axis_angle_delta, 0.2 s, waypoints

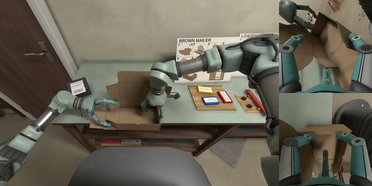R 441 -77 940, -1 -1 -100, -85 53 0, 64, tips 0 -40 146, 35 20 146, -35 20 146. L 448 148 925, -2 -94 -34, -86 19 -47, 125, tips 0 75 147, 58 -34 147, -60 -35 147. Base. Head 0 49. Camera 102 2 1461, 66 0 -75, 0 -100 0

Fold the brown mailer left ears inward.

right position: 0.0 0.0 -0.9; rotation: 0.96 -0.28 0.02 0.9; gripper: 6.9; thumb: 0.0 -0.3 0.0; index: 0.0 0.6 0.2; middle: 0.0 0.0 0.0
left position: 0.0 -0.2 -0.3; rotation: 1.00 0.03 0.00 1.5; gripper: 12.4; thumb: 0.0 0.0 0.0; index: -0.3 0.2 0.0; middle: -0.2 0.0 0.0
base: 0.0 0.0 0.0
